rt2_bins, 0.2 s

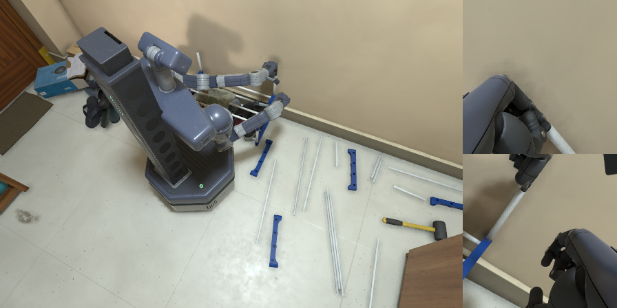R 540 -202 374, 33 10 -94, 90 28 34, 18, tips 17 24 106, 17 70 107, 6 43 74, -10 40 66, -22 39 59. L 671 -61 418, 48 1 -88, -85 -24 -47, 0, tips 21 -43 80, 18 -44 123, 7 -43 74, -10 -40 66, -22 -38 60. Base. Camera -304 -717 1586, 31 36 -88, 69 -72 -5

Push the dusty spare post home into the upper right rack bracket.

0 128 128 128 128 128 128 208 128 128 128 128 128 128 128 128 128 128 128 128 128 128 128 127 128 124 128 128 128 255 128 128 128 127 126 129 128 128 128 128 128 128 128 128 128 128 128 128
